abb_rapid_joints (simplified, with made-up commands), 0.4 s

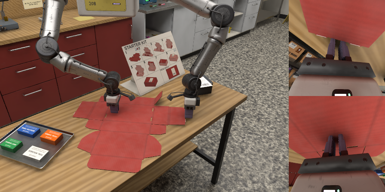R joints 48 5 -108 82 48 -68 4, 321 62 15, 0 0 -100, 100 -3 0, 13. L joints 50 65 -114 95 36 -29 -25, 332 445 15, 20 0 -98, -98 5 -20, 13. Torso joints 529. Base. Camera 1319 316 740, -84 -8 -53, -10 100 0
T_ROB_R: MoveAbsJ [47.7,4.5,-107.8,81.8,48.0,-68.4,4.4], v10, fine, tool0;
T_ROB_R: g_MoveTo 13.0;
T_ROB_L: MoveAbsJ [50.3,65.4,-113.9,94.6,35.5,-29.4,-24.8], v10, fine, tool0;
T_ROB_L: g_MoveTo 13.5;
Set_torso [529.4];
Set_base [0.0,0.0,0.0];

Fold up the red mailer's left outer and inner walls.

T_ROB_R: MoveAbsJ [47.5,4.4,-107.9,81.2,48.0,-67.9,4.2], v10, fine, tool0;
T_ROB_R: g_MoveTo 13.3;
T_ROB_L: MoveAbsJ [61.2,65.2,-124.5,94.9,59.5,-24.8,-40.3], v150, fine, tool0;
T_ROB_L: g_MoveTo 13.3;
Set_torso [528.6];
Set_base [0.0,-0.1,0.0];
